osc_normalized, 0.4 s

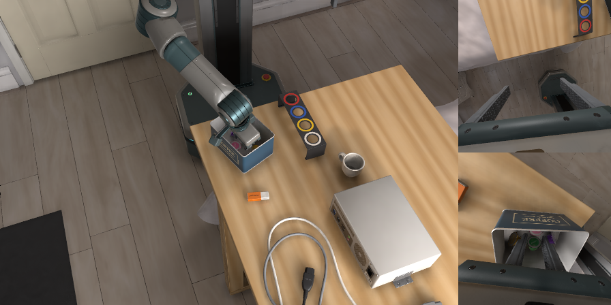R 726 -147 38, -28 15 -95, -89 -40 20, 36. L 464 281 261, 0 0 -100, 0 -100 0, 128. Camera 1527 -364 1187, -55 12 -83, 25 97 -3

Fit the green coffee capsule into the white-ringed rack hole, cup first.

[0.021, 0.045, 0.405, -0.047, -0.059, 0.022, 0.52, 0.000, 0.000, 0.000, 0.000, 0.000, 0.000, -1.00]
